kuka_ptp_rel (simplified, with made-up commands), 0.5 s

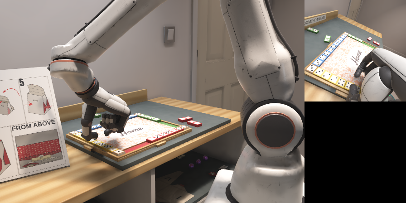R joints -10 11 116 -63 82 124, 536 -74 47, 22 -8 -97, -38 -92 -1, 13, tips 25 42 155, 25 88 157, 9 64 89, -14 61 79, -31 60 72. Torso joints 449. Base. Camera 50 648 372, 39 -89 -24, -92 -40 -2

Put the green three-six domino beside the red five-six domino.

PTP_REL {A1 13.96, A2 4.13, A3 -6.90, A4 -1.39, A5 -7.58, A6 -9.36}
GRIP(16.6)
SET_thumb({thumb_x -1.3, thumb_y -0.1, thumb_z 0.0})
SET_index({index_x -0.5, index_y 2.4, index_z 0.0})
SET_middle({middle_x 0.0, middle_y -1.0, middle_z 12.0})
SET_ring({ring_x 0.2, ring_y -3.8, ring_z 12.1})
SET_little({little_x 1.0, little_y -3.1, little_z 10.3})
